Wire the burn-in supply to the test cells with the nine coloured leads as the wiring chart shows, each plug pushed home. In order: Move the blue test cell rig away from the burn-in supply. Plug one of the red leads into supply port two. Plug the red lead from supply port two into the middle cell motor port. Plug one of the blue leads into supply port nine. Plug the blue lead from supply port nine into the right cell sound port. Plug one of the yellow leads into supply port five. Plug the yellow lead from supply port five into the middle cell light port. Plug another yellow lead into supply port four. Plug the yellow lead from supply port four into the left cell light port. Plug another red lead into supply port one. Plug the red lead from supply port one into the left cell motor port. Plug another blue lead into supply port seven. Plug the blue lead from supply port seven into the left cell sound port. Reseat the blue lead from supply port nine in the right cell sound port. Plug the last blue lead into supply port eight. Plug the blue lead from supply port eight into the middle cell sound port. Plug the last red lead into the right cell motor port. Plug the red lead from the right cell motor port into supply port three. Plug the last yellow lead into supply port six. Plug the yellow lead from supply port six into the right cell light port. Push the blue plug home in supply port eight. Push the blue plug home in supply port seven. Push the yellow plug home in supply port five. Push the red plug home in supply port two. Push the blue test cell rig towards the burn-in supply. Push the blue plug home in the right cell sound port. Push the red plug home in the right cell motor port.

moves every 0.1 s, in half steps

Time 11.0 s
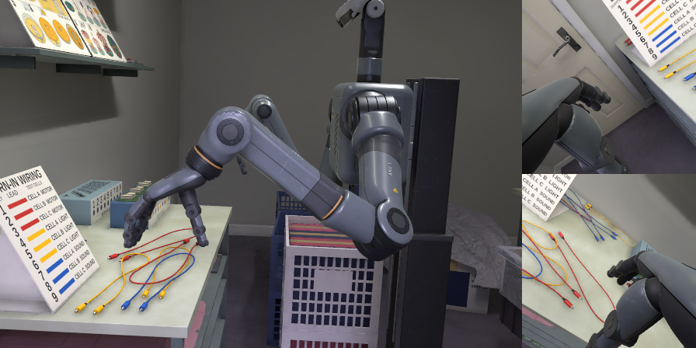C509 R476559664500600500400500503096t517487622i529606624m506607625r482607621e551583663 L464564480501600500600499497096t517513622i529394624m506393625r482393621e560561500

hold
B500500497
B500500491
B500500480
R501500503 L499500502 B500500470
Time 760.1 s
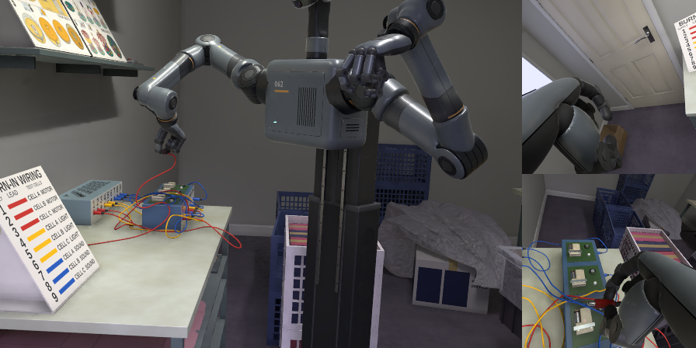C509 R424557706468594514557508582000t516534607i525554609m506545563r486543557e455465742 L549500516484598489580519557010t518472607i526435609m506456575r487460567e618531564

R548536610499516497500e565444511
R548542610501512498500
R551548605
R555550603500498500500
R559554598500488500500
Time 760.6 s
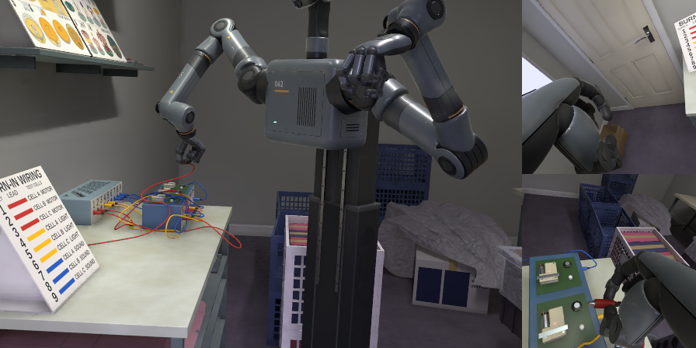C509 R438569735469594516564508577000t516534607i525554609m506545563r486543557e468452743 L549500516484598489580519557010t518472607i526435609m506456575r487460567e618531564

R562558593501482498500
R564562590501476498500
R563566585500474500500
R553572565496474502500
R537580545492474504500
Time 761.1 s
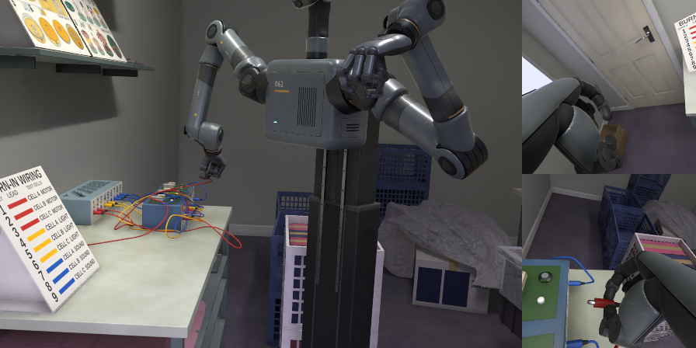C509 R454586758466594507546510588000t517534607i525554609m506545563r486543557e463456742 L549500516484598489580519557010t518472607i526435609m506456575r487460567e618531564

R519586522488478507500
R505584506485482507500
R499574497485486507500
R497558493489488505500
R499532494495494504500
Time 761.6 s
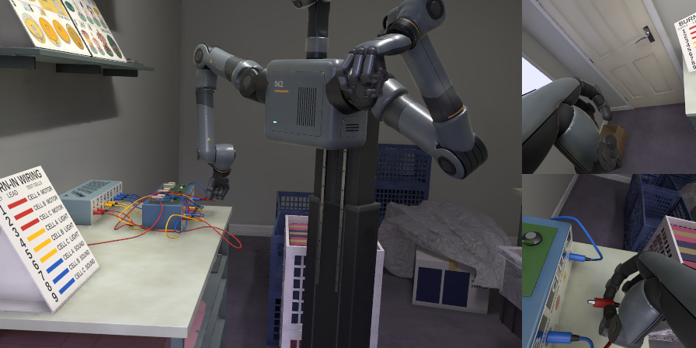C509 R456607760461592490530523592000t517534607i525554609m506545563r486543557e453474745 L549500516484598489580519557010t518472607i526435609m506456575r487460567e618531564

Rt502514494i499487492
R500500500t502512495i499489493
Rt502511495i499490494
Rt502512494i499489493
Rt503514494i499488492
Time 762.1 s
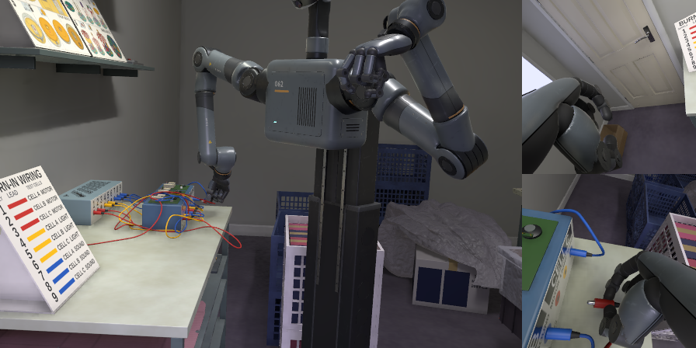C509 R456608759460591489530524592000t517534608i525554609m506545563r486543557e453476746 L549500516484598489580519557010t518472607i526435609m506456575r487460567e618531564

Rt502511495i499490494
Rt502507497i500494496
hold
hold
hold
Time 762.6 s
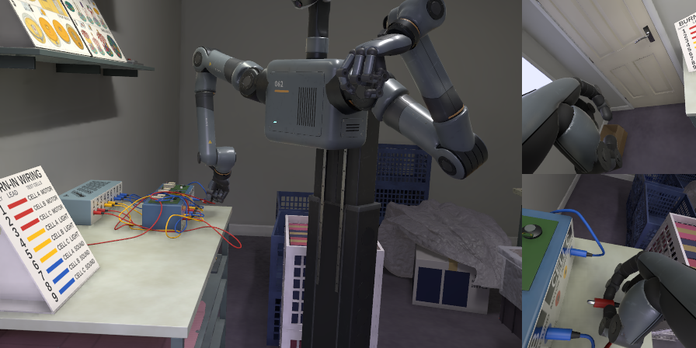C509 R456608759460591489530524592000t517534608i525555609m506545563r486543557e453476746 L549500516484598489580519557010t518472607i526435609m506456575r487460567e618531564

hold
hold
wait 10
R495502504500502493500
R488506504500506486500
R479506503498508482500
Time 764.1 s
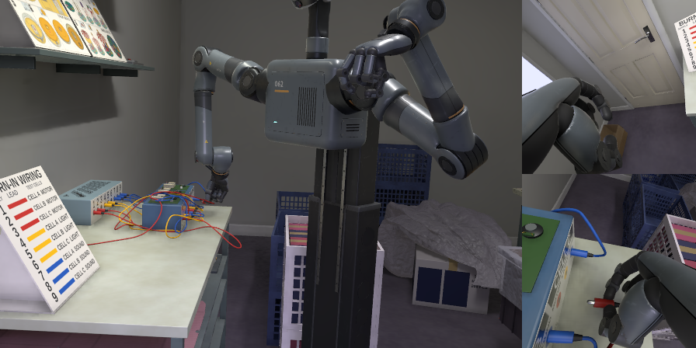C509 R455609760465593490533522592000t517534608i525555609m506545563r486543557e453475745 L549500516484598489580519557010t518472607i526435609m506456575r487460567e618531564

R474506502499508480500
R472504502500506486500t501509497i499492496
R476504500498502492500t501507497i499493496
R486502500
Rt502507497
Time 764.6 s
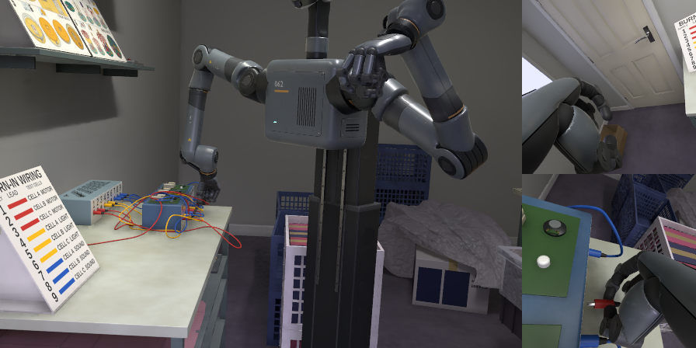C509 R449610760475596491539519590000t516534608i525555609m506545563r486543557e453474745 L549500516484598489580519557010t518472607i526435609m506456575r487460567e618531564

hold
hold
R500500500501502503500
R497500501501504506500
R496500499500504510500
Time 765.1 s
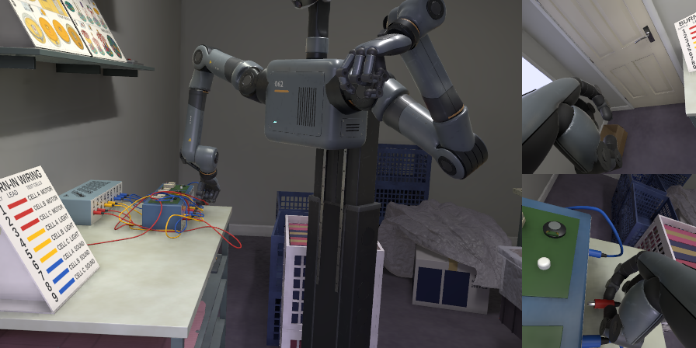C509 R449610760472596491540520590000t516534608i525555609m506545563r486543557e453475745 L549500516484598489580519557010t518472607i526435609m506456575r487460567e618531564

R494500498501506516500
R491500499503508517500
R488500499503506514500
R487500498
R487500498501502503500
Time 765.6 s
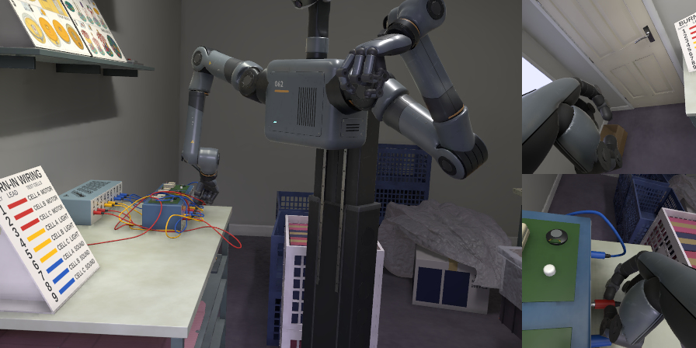C509 R446610760462592494542523588000t516534608i525555609m506545563r486543557e452476745 L549500516484598489580519557010t518472607i526435609m506456575r487460567e618531564

R489500498
Rt503508496i499492495
Rt504510496i499490495
Rt504511495i499489494
Rt505514493i499486491m500500501
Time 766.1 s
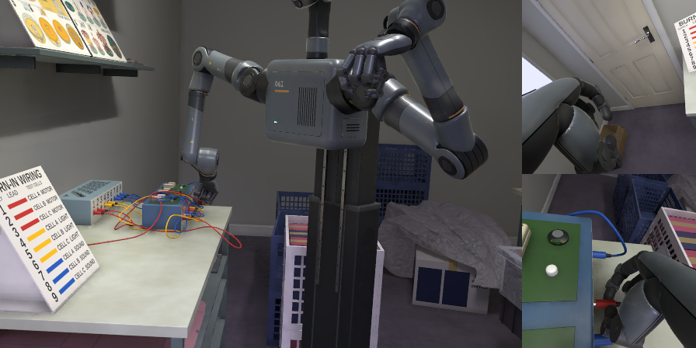C509 R445610760461592495542523588000t515535608i525555610m506545563r486543557e452476745 L549500516484598489580519557010t518472607i526435609m506456575r487460567e618531564

R493498500501498496500t506520489i499481486
R490498500498498492500t506521488i498480485
R487498498t506521487
R483498496t507521488
R477500494
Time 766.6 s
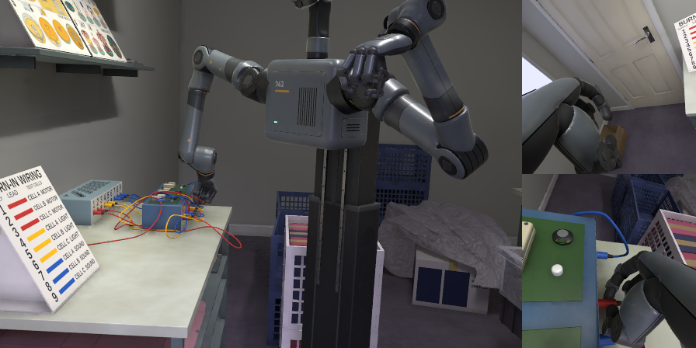C509 R445610760465593494543522588000t514537607i525555610m506545564r486543557e452475745 L549500516484598489580519557010t518472607i526435609m506456575r487460567e618531564

R473500494
hold
hold
R489500498
R500500500t507514492i499483489
